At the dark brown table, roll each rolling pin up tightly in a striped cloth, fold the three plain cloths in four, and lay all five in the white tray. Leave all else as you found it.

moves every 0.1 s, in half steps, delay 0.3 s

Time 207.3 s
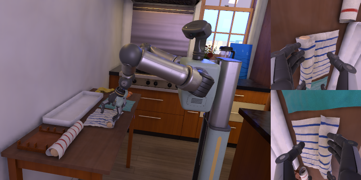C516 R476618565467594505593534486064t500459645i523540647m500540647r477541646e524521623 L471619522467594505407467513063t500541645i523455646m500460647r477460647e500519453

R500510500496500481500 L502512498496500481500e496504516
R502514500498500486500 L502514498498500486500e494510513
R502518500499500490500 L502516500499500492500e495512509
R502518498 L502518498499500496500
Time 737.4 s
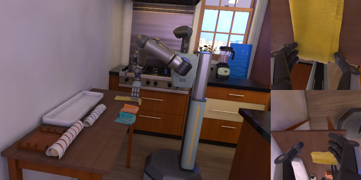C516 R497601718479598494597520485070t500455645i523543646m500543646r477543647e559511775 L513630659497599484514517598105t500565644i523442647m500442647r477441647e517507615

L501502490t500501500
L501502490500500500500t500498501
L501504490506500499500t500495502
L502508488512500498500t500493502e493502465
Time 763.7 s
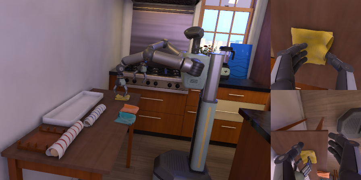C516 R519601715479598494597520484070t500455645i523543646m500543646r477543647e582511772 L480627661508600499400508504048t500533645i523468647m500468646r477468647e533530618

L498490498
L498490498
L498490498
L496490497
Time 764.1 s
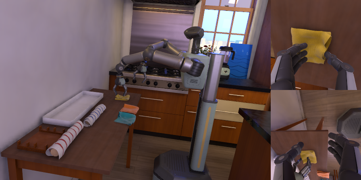C516 R519601715479598494597520484070t500455645i523543646m500543646r477543647e582511772 L478625661508600499400508504048t500533645i523468647m500468646r477468647e533530619

L496490497
L496490497
L494490497502500502500
L496490497
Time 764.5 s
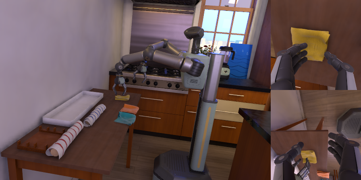C516 R519601715479598494597520484070t500455645i523543646m500543646r477543647e582511772 L477624661508600499400508504048t500533645i523468647m500468646r477468647e533530621

L498490498500500502500
L502488498500500502500
L504488499
L504486497501500504500
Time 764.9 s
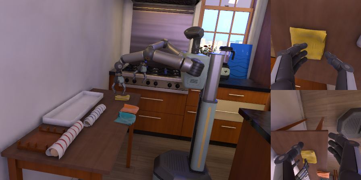C516 R519601715479598494597520484070t500455645i523543646m500543646r477543647e582511772 L475622661507600499400507504048t500533645i523468647m500468646r477468647e534529621

L504486497
L505484495501500504500
L506486497
L506490497500500502500
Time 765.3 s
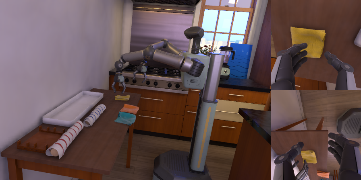C516 R519601715479598494597520484070t500455645i523543646m500543646r477543647e582511772 L475619661505600499400505504048t500533645i523468647m500468646r477468647e534526619

L504496499
hold
hold
hold
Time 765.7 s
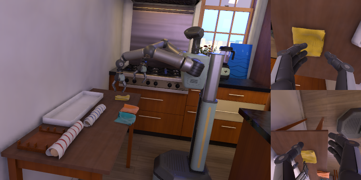C516 R519601715479598494597520484070t500455645i523543646m500543646r477543647e582511772 L476617661503600499400503504048t500533645i523468647m500468646r477468647e534524617

hold
L505500495
hold
hold
hold
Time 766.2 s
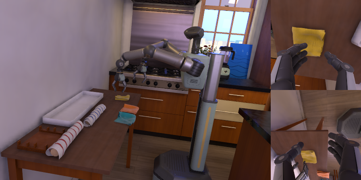C516 R519601715479598494597520484070t500455645i523543646m500543646r477543647e582511772 L476617661503600499400503504048t500533645i523468647m500468646r477468647e533524617

L511506495500502502500t500497500i500504500m500503500r500504500
L519514494501504504500t500495500i500505500m500505500r500505500
L519518494501504504500i500505500r500505500
L519518494t500495500i500506500m500505500r500505500
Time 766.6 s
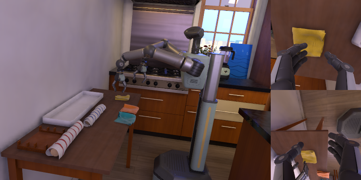C516 R519601715479598494597520484070t500455645i523543646m500543646r477543647e582511772 L477618661503600499400503505047t500533645i523468647m500468646r477469647e533524615

L517520496502502502500t500495500m500505500r500504500
L512522498t500496499i500502499m500501500r500502499
L510526497t500499500i500501500m500501500r500501500
L508528497t500499500m500501500
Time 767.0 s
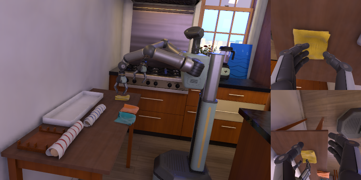C516 R519601715479598494597520484070t500455645i523543646m500543646r477543647e582511772 L480622660501600500400501507036t500528645i523475647m500474646r477475647e532524610

L506528497
L506524497
L504520497
L503512496
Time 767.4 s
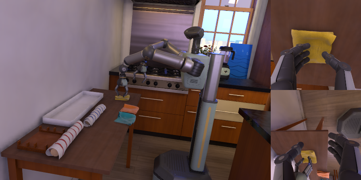C516 R519601715479598494597520484070t500455645i523543646m500543646r477543647e582511772 L482629660500600500400500507033t500526645i523476647m500475646r477475647e531528609

L502506498
L502506498
Lr500501500
hold
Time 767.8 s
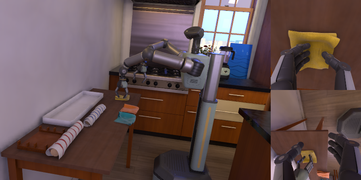C516 R519601715479598494597520484070t500455645i523543646m500543646r477543647e582511772 L482632660500600500400500507032t500526645i523476647m500476646r477476647e530530609

L504506497
L509504495500502502500
L515504496
L519504494500502500500
L523504493i500497501m500499501r500498501
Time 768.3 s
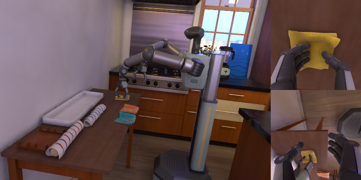C516 R519601715479598494597520484070t500455645i523543646m500543646r477543647e581511772 L482632660500600500400500507032t500526645i523477646m500476646r477477646e530529609

L525504493500502500500
L527504494i500496501m500498501r500497501
L527504492500502500500
L531504492500502500500i500496501r500496501
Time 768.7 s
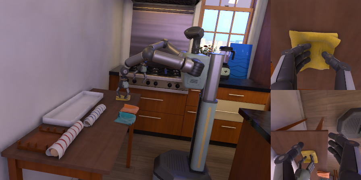C516 R519601715479598494597520484070t500455645i523543646m500543646r477543647e582511772 L486632659500600500400500508031t500526645i523478646m500477646r477478646e530528606

L533504492500504500500i500496501m500497501
L538504491i500496501r500496501
L538504491500502500500i500495501r500496501
L538504491500502500500m500497501r500496501
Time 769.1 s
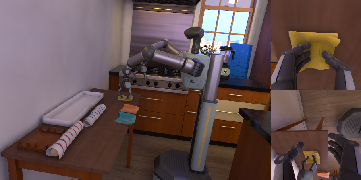C516 R519601715479598494597520484070t500455645i523543646m500543646r477543647e582511772 L491632658500600500401500510031t500526645i523477646m500477646r477478646e530527602

L538504491500502500500
L538504491500504500500m500496501r500496501e502494488
L536504491r500496502
L531504492500502500500i500497502
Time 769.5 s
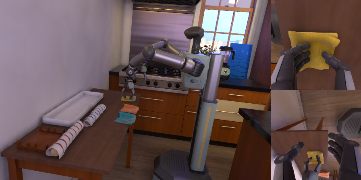C516 R519601715479598494597520484070t500455645i523543646m500543646r477543647e582511772 L498632657500600500401500512031t500526645i523476646m500477646r477477646e530525597

L527504494500502500500
L523504493
L521504495500502500500
L519504494500502500500i500497501
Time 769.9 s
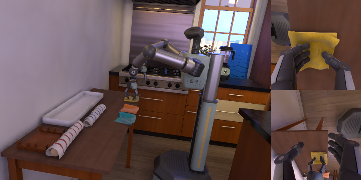C516 R519601715479598494597520484070t500455645i523543646m500543646r477543647e582511772 L505632656500600500401500514032t500526645i523475647m500475647r477476647e530524594

L517506494500502500500m500499501
L515506494
L513506496500502500500
Li500497500m500499500
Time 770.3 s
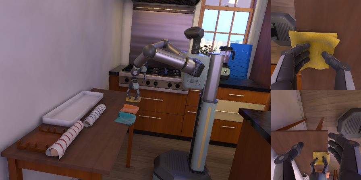C516 R519601715479598494597520484070t500455645i523543646m500543646r477543647e582511772 L508632655500600500401500515033t500526645i523476647m500475647r477476647e530523593

L506506497m500499500r500497500
hold
Lm500499500
L504504497i500498501
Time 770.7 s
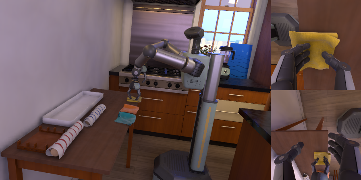C516 R519601715479598494597520484070t500455645i523543646m500543646r477543647e582511772 L509632655500600500401500516032t500526645i523476646m500476647r477476647e530523592

L504500497t500503500i500495501m500496500r500494501
L503490496500498500500t500506500i500490501m500491500r500490501
L500482498t500509500i500486500m500487500r500486500
L500478498t500511500i500488499m500489500r500488499
L504478499500498502500t500510500i500493499r500494499
L508482499501498506500i500498500
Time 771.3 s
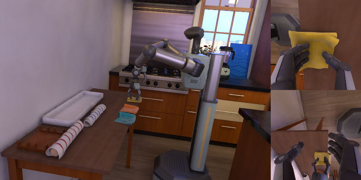C516 R519601715479598494597520484070t500455645i523543646m500543646r477543647e582511772 L510631655500600500401500515040t500529645i523470647m500471647r477469647e531522592

L512486498503500510500t500504500r500501500
L519488496502500514500
L527488498503500521500
L531490498503500525500
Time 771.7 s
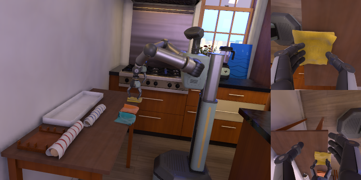C516 R519601715479598494597520484070t500455645i523543646m500543646r477543647e582511772 L510627655497600501401497514058t500539645i523461647m500462647r477461646e532520590

L531492498505500525500
L531494498505500525500e505484507
L529496496503500525500
L529498496503500523500
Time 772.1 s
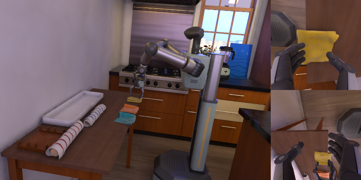C516 R519601715479598494597520484070t500455645i523543646m500543646r477543647e582511772 L515625654481598503403481514060t500539645i523462647m500462647r477462646e533517588

L529502496503500521500
L527504494503500521500
L525506493503500521500
L525508495501500520500
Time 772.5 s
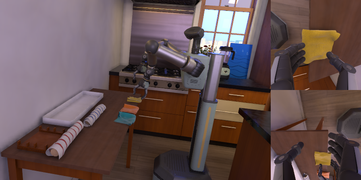C516 R519601715479598494597520484070t500455645i523543646m500543646r477543647e582511772 L521624654464593506408464513060t500540645i523462647m500462647r477462646e533514592

L523508497501500520500
L516508498503498521500
L512510498504498519500e508508564
L508514497502500518500e516502577
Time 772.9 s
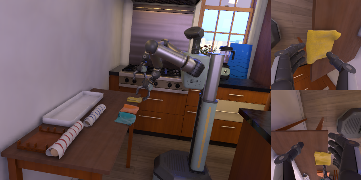C516 R519601715479598494597520484070t500455645i523543646m500543646r477543647e581511772 L526626653450586507415449513060t500540645i523462647m500462647r477462646e534515602

L504518497502500518500e521502584
L503524496502500518500e519522583
L502526498502500516500
L502520498502500512500
